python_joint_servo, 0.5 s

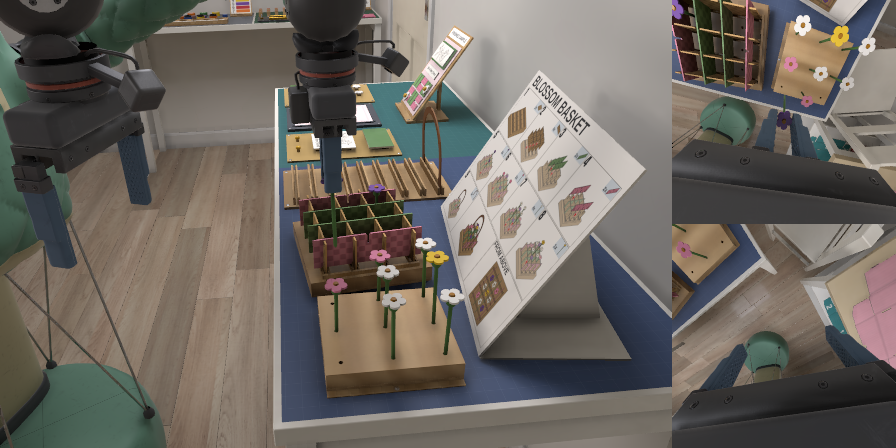R joints -21 131 30 114 126 -77 38, 645 -361 267, 0 0 -100, 0 -100 0, 110. L joints 120 10 -110 81 121 -81 87, 802 -136 224, 0 0 -100, 40 -92 0, 19. Torso joints 486. Camera 985 -756 516, -24 84 -48, 96 26 -3
right.servo_j([-0.361, 2.284, 0.515, 1.998, 2.194, -1.349, 0.671])
right.gripper.move(0.110)
left.servo_j([2.090, 0.173, -1.920, 1.422, 2.112, -1.419, 1.527])
left.gripper.move(0.019)
torso.move(0.486)

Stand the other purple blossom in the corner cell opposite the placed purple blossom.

right.servo_j([-0.361, 2.281, 0.514, 1.996, 2.193, -1.350, 0.668])
left.servo_j([2.116, 0.369, -1.974, 1.655, 2.066, -1.360, 1.596])
left.gripper.move(0.018)
